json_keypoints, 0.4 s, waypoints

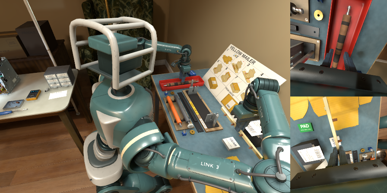R 445 -238 157, 0 -1 -100, -98 21 -1, 7. L 510 280 56, 0 0 -100, 21 98 0, 33. Base. Camera -46 -460 679, 26 71 -66, 93 -37 -3
{"right": {"points": [444.8, -237.6, 277.0, 458.4, -241.0, 157.1, 432.2, -235.5, 156.9]}, "left": {"points": [510.0, 279.5, 176.4, 515.1, 305.9, 56.4, 504.1, 253.8, 56.3]}, "base": [0.0, 0.0, 0.000]}

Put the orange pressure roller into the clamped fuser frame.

{"right": {"points": [444.6, -237.7, 277.2, 455.2, -240.4, 157.3, 435.2, -236.2, 157.1]}, "left": {"points": [469.4, 232.9, 221.0, 487.4, 262.9, 101.0, 450.6, 203.0, 101.0]}}
